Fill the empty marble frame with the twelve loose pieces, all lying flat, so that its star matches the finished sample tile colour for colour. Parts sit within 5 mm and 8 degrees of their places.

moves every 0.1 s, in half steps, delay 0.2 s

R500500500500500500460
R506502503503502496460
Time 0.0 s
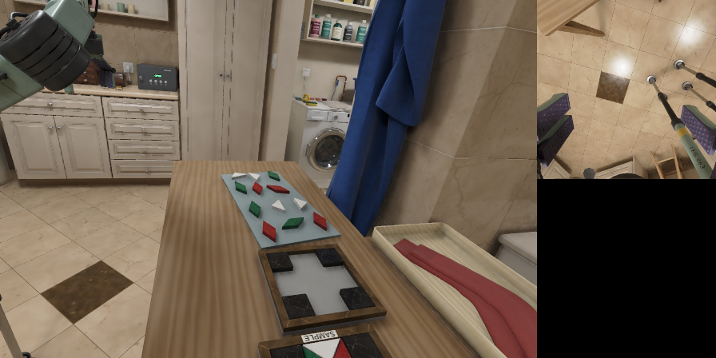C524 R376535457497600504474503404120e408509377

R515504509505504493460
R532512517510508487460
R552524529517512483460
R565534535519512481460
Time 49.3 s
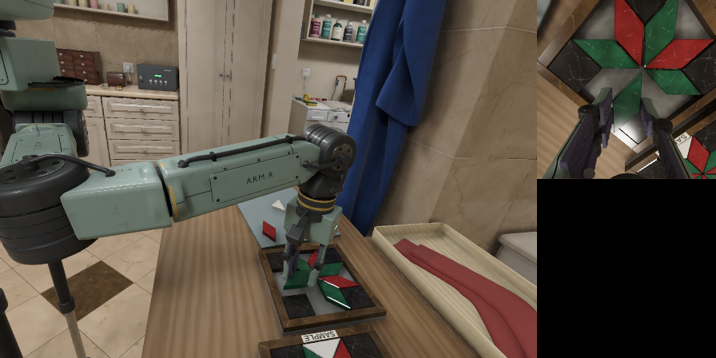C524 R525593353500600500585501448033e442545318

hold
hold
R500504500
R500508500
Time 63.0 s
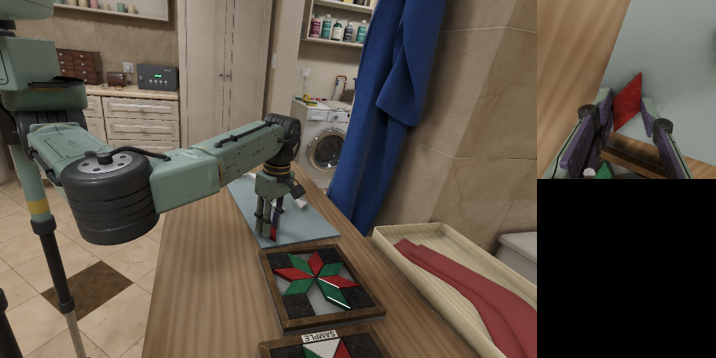C524 R510598399500600500573500569033e455545328

R500500500500500500492
R500496500
R500488500
R503476494500502500500
R507466485500506500500
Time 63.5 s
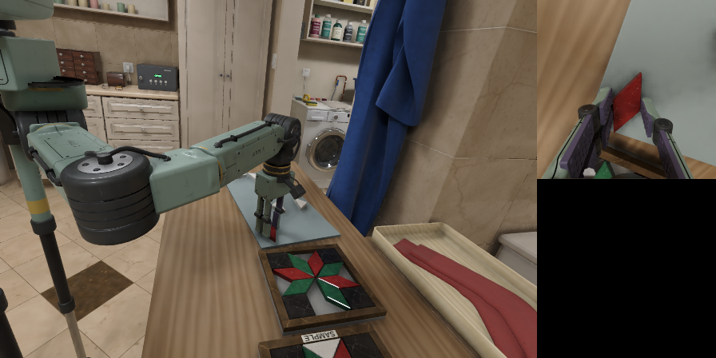C524 R510598399500600500573500569033e455545328

R514462464500514500500
R526466441500520500500e479478482
R533474422500522500500
R537480411500524500500
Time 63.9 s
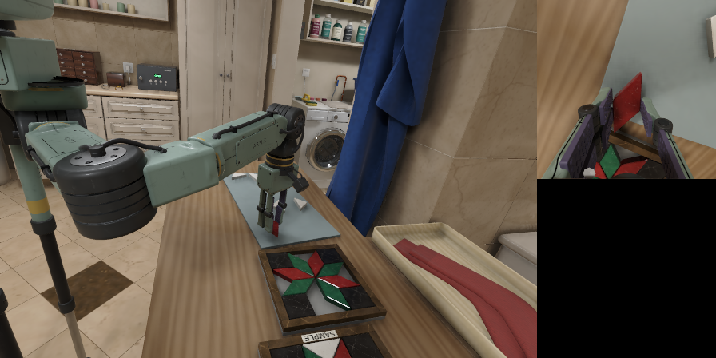C524 R512592395500600500576500565033e454543327

R540490407500524500500
R540498405500524500500e480494485
R540506405498524500500
R540510407498522500500
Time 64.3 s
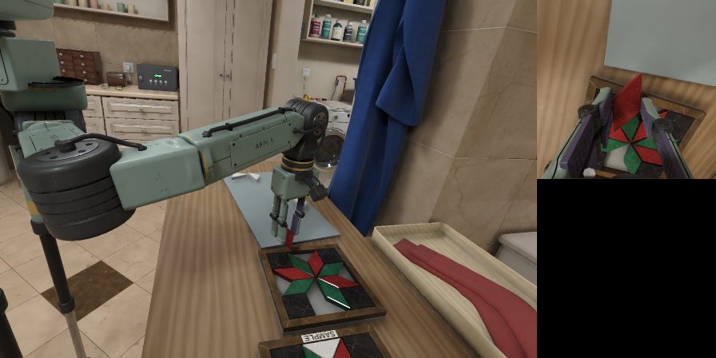C524 R519587380500600501585500552033e449541323

R536516415498522500500
R531518422498524498500e495504495
R524520443498520498500e498504498
R516520464498514500500e498504500
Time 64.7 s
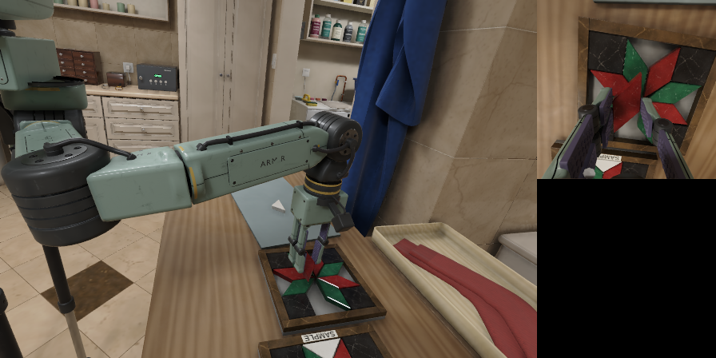C524 R528589357499600501594501534033e447542321

R509518481500508500500e500506500
hold
hold
hold
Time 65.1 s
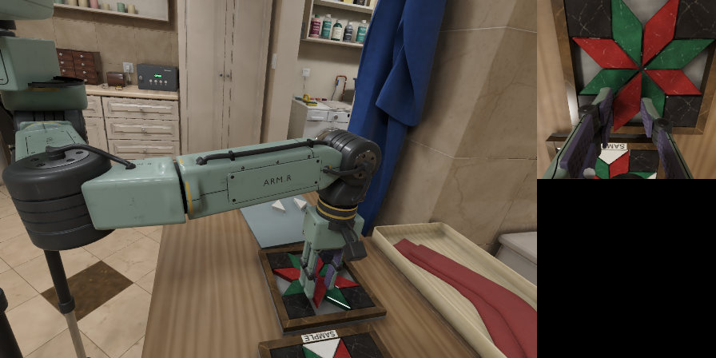C524 R532593348499600500597500524033e447543321

R500500500
R500502500500502500500
R500506500
R500510502
